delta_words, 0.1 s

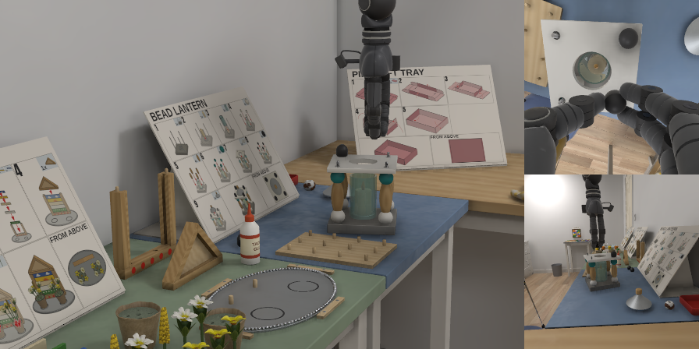R 235 329 1832, 0 100 0, 19 0 98, 13, tips 0 -17 176, 15 18 178, -15 18 178. Base. Camera 538, 0 23 97, 100 2 0

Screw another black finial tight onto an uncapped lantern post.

R right 24 down 1 away 8 ccw 16 tipright 1 close 13t500513495i500490497m500488496 B500500500
